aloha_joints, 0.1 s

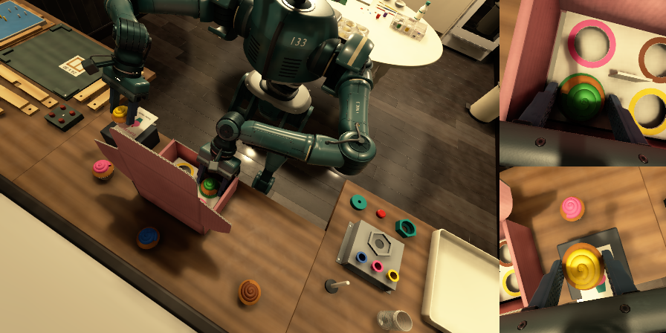R joints 88 53 -74 108 -108 90 57, 522 -241 155, 43 -3 -90, -7 -100 0, 50. L joints 89 23 -97 100 -116 80 82, 514 46 40, 42 2 -91, 2 -100 -1, 64. Torso joints 396. Base. Camera 788 222 715, -51 -14 -85, -50 85 16
[1.558, 0.393, -1.688, 1.745, -2.033, 1.391, 1.435, 0.59, 1.533, 0.923, -1.292, 1.891, -1.890, 1.574, 0.993, 0.45, 0.396, 0.000, 0.000, 0.000]

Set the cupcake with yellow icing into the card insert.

[1.567, 0.395, -1.681, 1.748, -2.022, 1.399, 1.432, 0.59, 1.535, 0.909, -1.293, 1.894, -1.893, 1.580, 1.010, 0.44, 0.396, 0.000, 0.000, 0.000]
